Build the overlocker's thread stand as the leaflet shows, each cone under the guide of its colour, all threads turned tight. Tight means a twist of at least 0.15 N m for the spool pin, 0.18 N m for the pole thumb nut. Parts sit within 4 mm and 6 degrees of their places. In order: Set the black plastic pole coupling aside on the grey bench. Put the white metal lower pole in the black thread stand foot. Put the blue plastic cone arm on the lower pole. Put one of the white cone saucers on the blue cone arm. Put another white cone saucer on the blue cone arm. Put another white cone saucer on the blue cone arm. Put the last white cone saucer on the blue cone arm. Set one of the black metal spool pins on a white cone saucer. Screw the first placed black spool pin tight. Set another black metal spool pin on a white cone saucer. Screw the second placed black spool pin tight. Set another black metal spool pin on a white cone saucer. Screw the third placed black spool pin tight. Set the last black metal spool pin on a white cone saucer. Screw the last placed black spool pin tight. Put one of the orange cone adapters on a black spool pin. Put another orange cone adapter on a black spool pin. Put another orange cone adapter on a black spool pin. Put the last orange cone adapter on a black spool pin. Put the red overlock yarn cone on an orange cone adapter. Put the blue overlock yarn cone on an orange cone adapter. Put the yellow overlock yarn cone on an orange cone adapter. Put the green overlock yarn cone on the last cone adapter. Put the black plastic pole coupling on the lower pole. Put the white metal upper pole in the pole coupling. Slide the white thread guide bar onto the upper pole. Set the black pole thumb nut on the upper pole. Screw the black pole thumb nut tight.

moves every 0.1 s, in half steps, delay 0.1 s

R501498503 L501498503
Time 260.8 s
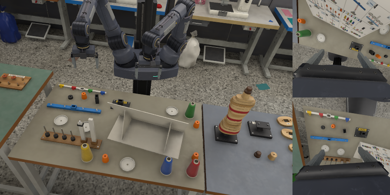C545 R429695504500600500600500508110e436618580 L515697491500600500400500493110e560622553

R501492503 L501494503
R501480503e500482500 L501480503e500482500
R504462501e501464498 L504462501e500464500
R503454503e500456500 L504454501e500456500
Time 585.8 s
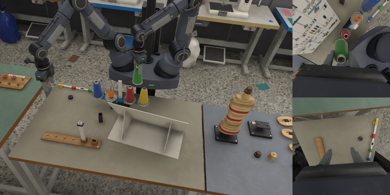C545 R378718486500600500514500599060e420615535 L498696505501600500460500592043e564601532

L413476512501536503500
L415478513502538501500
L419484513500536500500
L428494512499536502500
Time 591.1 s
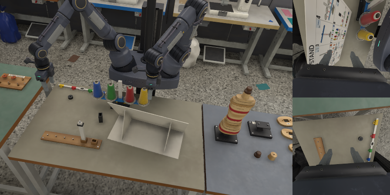C545 R378718486500600500514500599060e420615535 L521704464500600500514500599060e567606514

L585482439
L585482439
L584482441
L577484447
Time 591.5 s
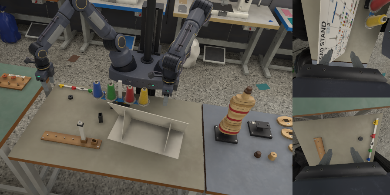C545 R378718486500600500514500599060e421615535 L540700450500600500514500599060e572607513

L557488460
L536492476
L517496490
hold
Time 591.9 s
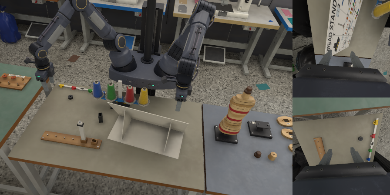C545 R378718486500600500514500599060e421615535 L553698441500600500514500599060e575608510

hold
B499499500
B493494500
L501498503 B481485500
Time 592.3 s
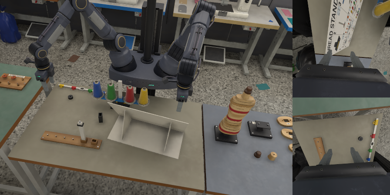C545 R378718486500600500514500599060e421615535 L553698441500600500514500599060e575608510

B470476500
B466472500
B469474501
B477482501
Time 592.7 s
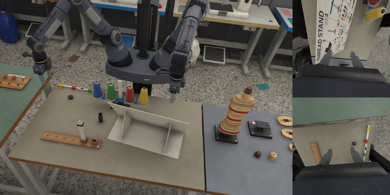C545 R369718501500600500514500599060e414615548 L544697456500600500514500599060e568608523

B490493500
hold
hold
hold
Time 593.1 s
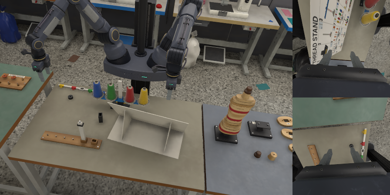C545 R367718505500600500514500599060e410615554 L543698459500600500514500599060e564609529

hold
hold
hold
hold
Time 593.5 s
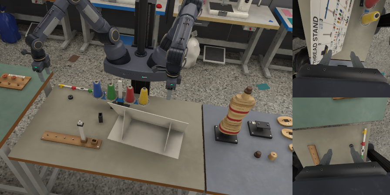C545 R367718505500600500514500599060e410615554 L542698460500600500514500599060e564608529

R512502498500504500486
R526508493500512500500
R545518484500520500500
R563528478500528500500
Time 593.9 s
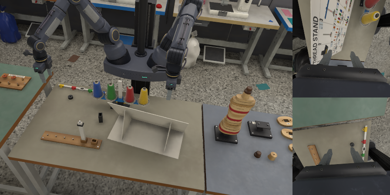C545 R371720504500600500520500598060e410615553 L542698460500600500514500599060e564608529

R573532473500534500500
R578532473500536500500
R578532473500536500500
R580534472500536500500
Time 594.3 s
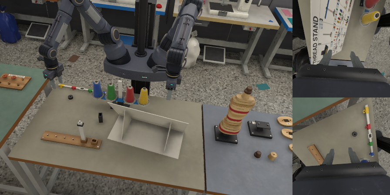C545 R387727497500600501544500590046e414615548 L542698460500600500514500599060e564608529

R578532471500536500500
R578532471498536499500
R580534474498536499500
R580534474500538500500
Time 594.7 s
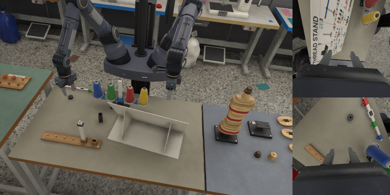C545 R404735491500600500567500574046e420616539 L542698460500600500514500599060e564608529

R578532471500538500500
R579534469500536500500e556518447
R576534472500536500500e559520450
R578532473500536500500e557522454
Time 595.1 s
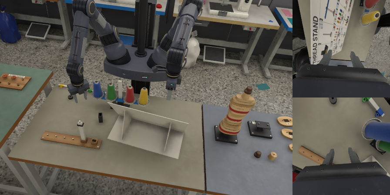C545 R421743484500600501585500553046e431619529 L542698460500600500514500599060e564609529

R580532472498536499500e559524455
R578534471498536499500
R573532473500534500500
R568530476500532500500
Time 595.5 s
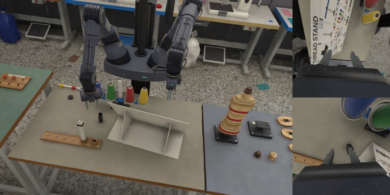C545 R438751478500600500596500528046e444624519 L542698460500600500514500599060e564608529

R551520482498524499500
R530512489498514499500
R512504496
R504500501501502498500
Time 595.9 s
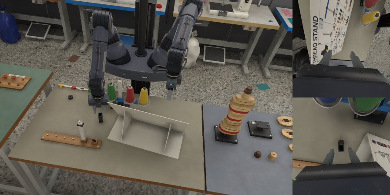C545 R448755474500600500599500512046e454629514 L543698460500600500514500599060e564608529

hold
hold
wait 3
R497500501
hold
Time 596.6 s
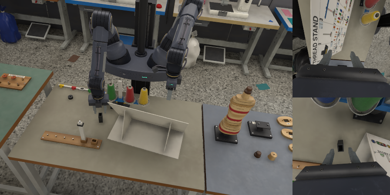C545 R448755474500600500599500512046e454629514 L542698460500600500514500599060e564608529

hold
hold
R499510502
R499524504500502500500
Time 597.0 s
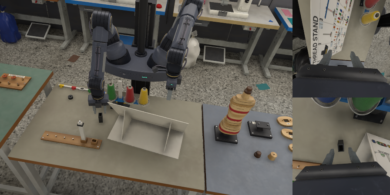C545 R448755474500600500599500512046e454629514 L542698460500600500514500599060e564608529

R499538504500504500500
R499546504
R499538502498502499500
R499526502
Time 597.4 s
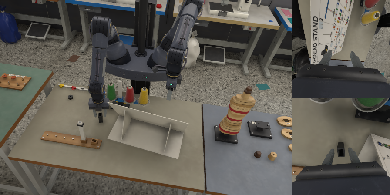C545 R447764474500600501600500510046e453634510 L542698460500600500514500599060e564608529

hold
R499502502
hold
R499498502499500502460
R499498502499500502460
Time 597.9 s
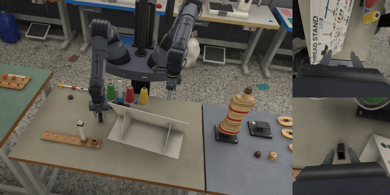C545 R447766474501600500600499509046e453637508 L542698460500600500514500599060e564608529

R501500503500500500460
hold
hold
R499498502500500500469
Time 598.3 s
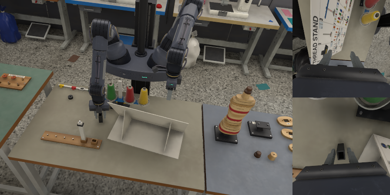C545 R448766474500600500600500509031e453637508 L542698460500600500514500599060e564608529

hold
hold
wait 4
R499484502
R499466502
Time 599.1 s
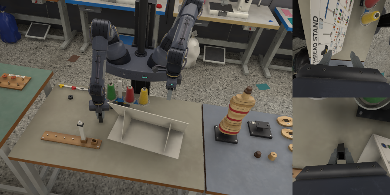C545 R447766474500600500600500509022e453637508 L542698460500600500514500599060e564608529

R501440503
R501418503
R502402505
R506400511502498501500
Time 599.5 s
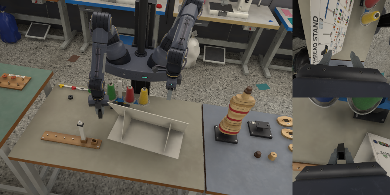C545 R448754474500600500600500509022e454628515 L542698460500600500514500599060e564608529

R513414516502490501500e510450556
R517434522500480500500e506460550
R520446525500472500500
R519456527500468500500
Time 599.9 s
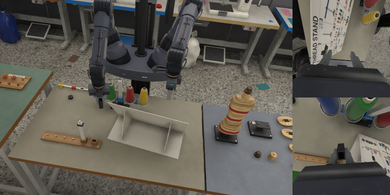C545 R450736477500600500598500517022e455616528 L543698460500600500514500599060e564608529

R522460531500464500500
R525460534500462500500
R527462535500464500500
R527464535500466500500
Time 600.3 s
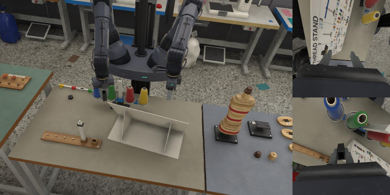C545 R455726484500600500590500543022e452610537 L542698460500600500514500599060e564608529

R527462535500464500500
R527462535500464500500
R527464535502466501500
R527464535500466500500
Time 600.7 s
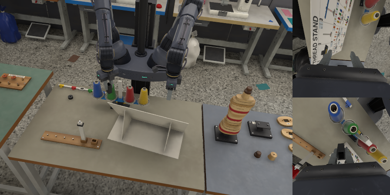C545 R461718491500600499576500565022e449605547 L542698460500600500514500599060e564608529

R528464537501466498500
R528462537501464498500
R527464535500464500500
R527464535500464500500
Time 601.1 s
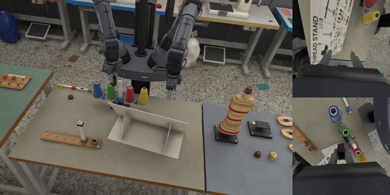C545 R467710499500600500556500583022e445603556 L542698460500600500514500599060e564608529

R525466534500466500500
R526470532500466500500
R520490525502468501500
R512506518502470501500
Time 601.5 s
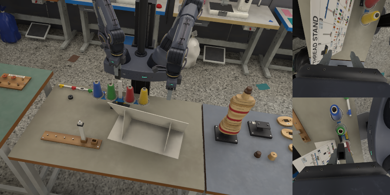C545 R473703506500600500531500595022e440602563 L542698460500600500514500599060e564608529

R505516509500478500500
R501514503498486499500
R500508504
R500502504500498500500
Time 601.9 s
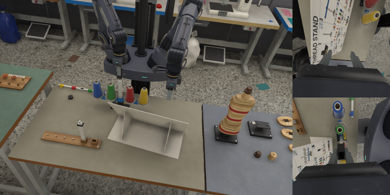C545 R475706508500600500514500599022e441602562 L542698460500600500514500599060e564608529

hold
R500498500
hold
R499504502
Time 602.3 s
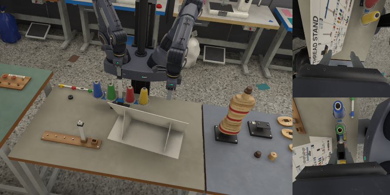C545 R475706508500600500513500599022e441602562 L542698460500600500514500599060e564608529

R499508502
R499510502
R499510502
R499510502
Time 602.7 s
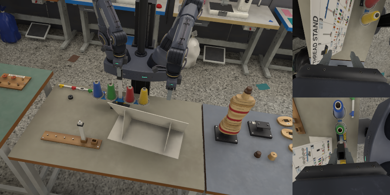C545 R475708508500600500513500599022e442602561 L542698460500600500514500599060e564608529

R501510503
R501510503
R499510502
R499508502
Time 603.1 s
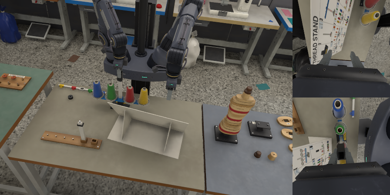C545 R475710508500600500513500599022e443602560 L542698460500600500514500599060e564608529

R499506502
R499508502
R499510502
R501510503e512500496
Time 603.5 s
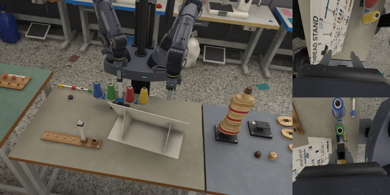C545 R475712508500600500513500599022e443602558 L542698460500600500514500599060e564608529

R501508503
R499508502
R499510502
R499512502
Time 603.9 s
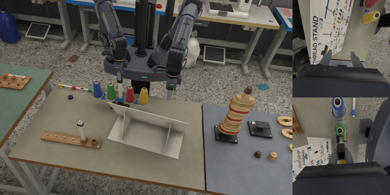C545 R475714508500600500513500599022e445603557 L543698460500600500514500599060e564608529

R499510502
R499510502
R499510502
R501510503
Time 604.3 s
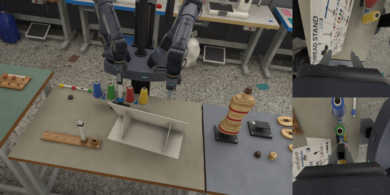C545 R475717508500600500513500599022e447603555 L542698460500600500514500599060e564608529

R501510503
R499506502
hold
R499498502
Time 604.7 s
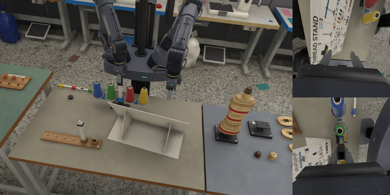C545 R475719508500600500513500599022e448603554 L543698460500600500514500599060e564608529

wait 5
R499500502500500500520
hold
hold
hold
hold
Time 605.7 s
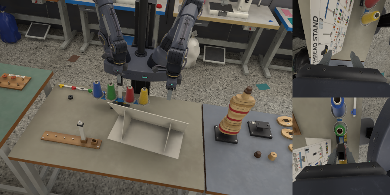C545 R475719508500600500513500599034e448603554 L542698460500600500514500599060e564608529

hold
R499492502
R499480502
R501458503
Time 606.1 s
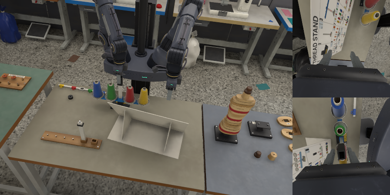C545 R475718507500600500513500599042e447603554 L543698460500600500514500599060e564608529

R500432504
R491428490500500500504
R473450461
R459480436
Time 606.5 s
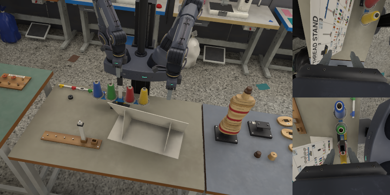C545 R474705506500600500513500599042e441602562 L542698460500600500514500599060e564608529

R452506422
R449520419
R448524416
R449524419
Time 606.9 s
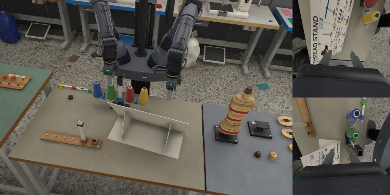C545 R463706488500600501513499599046e443604552 L543698460500600500514500599060e564609529

R449526419
R449526419e506534431
R449524419e505538433
R449524417498502499500
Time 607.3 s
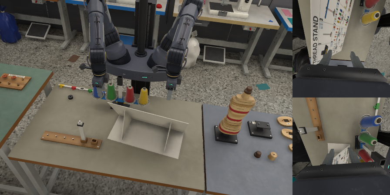C545 R452712470500600501513499599046e444611537 L542698460500600500514500599060e564608529

R449524419
R449524419
R450522420
R452522420
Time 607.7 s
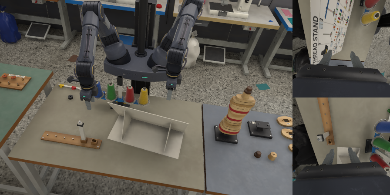C545 R441718451501600501514499599046e442621522 L542698460500600500514500599060e564609529

R452522422
R461518437
R472512456
R485506479
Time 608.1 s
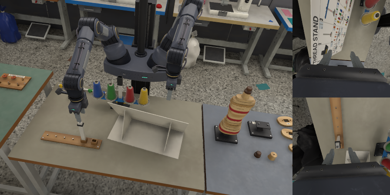C545 R431723435501600501514499599046e439636510 L542698459500600500514500599060e564609529

R494500493
hold
hold
R501514503
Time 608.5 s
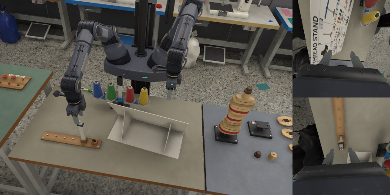C545 R430723433501600500514500599046e438639508 L542698460500600500514500599060e564608529

R501530503
R501548503
R502554501
R502548501
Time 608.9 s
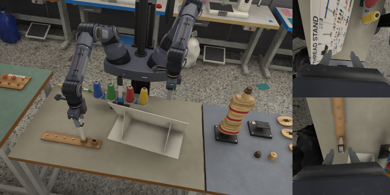C545 R430731433500600500514500599046e438642506 L542698460500600500514500599060e564609529

R501530503
R500514504
hold
hold
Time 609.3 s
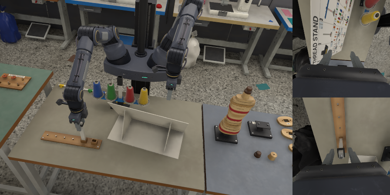C545 R430737433500600500514500599046e438645504 L542698460500600500514500599060e564609529

R499498502500500500460
R499498502500500500460
R499498502499500502460
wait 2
R501498503500500500468
hold
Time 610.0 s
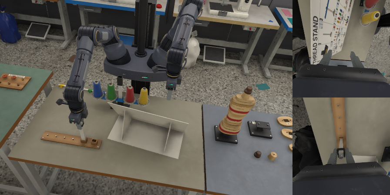C545 R430737433500600500514500599022e438645504 L542698460500600500514500599060e564609529

hold
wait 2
R499488502
R499476502
R501466503
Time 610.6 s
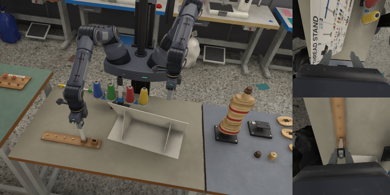C545 R430736433500600500514500599021e438644505 L542698460500600500514500599060e564609529

R501462503
R501456503
R504450506
R517444528e514456525
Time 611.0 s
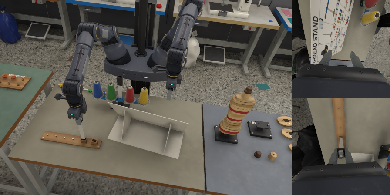C545 R430727434500600500514500599021e438641507 L542698460500600500514500599060e564609529

R530438553
R541438570
R545442576
R545444576
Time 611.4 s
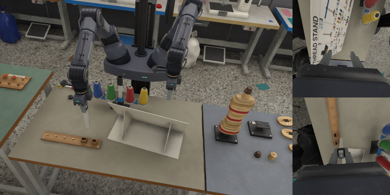C545 R437714445500600500514501599021e441627516 L542698460500600500514500599060e564608529

R546444579
R548444580
R547444577
R546444579
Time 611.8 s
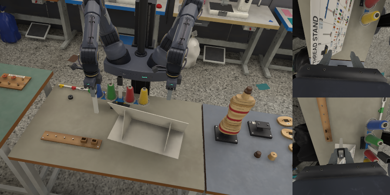C545 R448702462500600500514501599021e443614532 L542698460500600500514500599060e564608529

R548444580
R547444577
R545444576
R547444577
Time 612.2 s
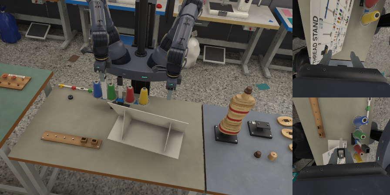C545 R458690479500600500514500599021e441605549 L542698460500600500514500599060e564608529

R546444579
R546446579
R547446577
R545452574
